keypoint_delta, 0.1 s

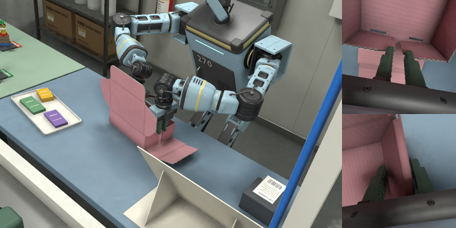R -103 897 1295, -31 89 -33, -70 2 72, 40. L 67 854 1143, 4 100 3, 73 -6 69, 19. Base. Camera 933, 7 56 83, 99 -12 0

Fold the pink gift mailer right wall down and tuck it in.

R494508504485499513509497489 L499509498504500504498501498 B500500500
